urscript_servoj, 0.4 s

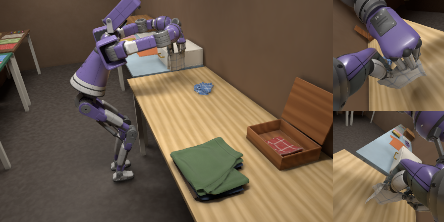R joints 135 26 -101 88 125 -55 -37, 511 39 227, 0 0 -100, 0 100 0, 0, tips 14 38 125, 22 50 125, 5 51 125, -13 48 122. L joints 129 26 -95 65 128 -70 -56, 591 39 228, 0 0 -100, 1 100 0, 0, tips 16 -40 126, 22 -54 126, 4 -50 126, -12 -47 121. Torso joints 382. Base. Camera -72 -1827 820, 24 84 -49, 95 -30 -5
servoj([2.3501, 0.4497, -1.7556, 1.5356, 2.1743, -0.9603, -0.6457]) # right
rq_move(255) # right
set_thumb([0.014, 0.038, 0.125]) # right
set_index([0.022, 0.050, 0.125]) # right
set_middle([0.005, 0.051, 0.125]) # right
set_ring([-0.013, 0.048, 0.122]) # right
servoj([2.2500, 0.4494, -1.6622, 1.1299, 2.2390, -1.2206, -0.9847]) # left
rq_move(255) # left
set_thumb([0.016, -0.040, 0.126]) # left
set_index([0.022, -0.054, 0.126]) # left
set_middle([0.004, -0.050, 0.126]) # left
set_ring([-0.012, -0.047, 0.121]) # left
set_torso([0.382])
set_base([0.000, 0.000, 0.0000])

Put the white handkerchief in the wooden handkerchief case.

servoj([2.3516, 0.4506, -1.7564, 1.5390, 2.1733, -0.9586, -0.6418]) # right
set_thumb([0.019, 0.072, 0.108]) # right
set_index([0.019, 0.031, 0.116]) # right
set_middle([0.005, 0.041, 0.120]) # right
set_ring([-0.013, 0.047, 0.122]) # right
servoj([2.2504, 0.4502, -1.6621, 1.1308, 2.2387, -1.2208, -0.9853]) # left
rq_move(254) # left
set_thumb([0.020, -0.077, 0.107]) # left
set_index([0.019, -0.032, 0.116]) # left
set_middle([0.005, -0.038, 0.119]) # left
set_base([0.003, -0.023, -0.0001])
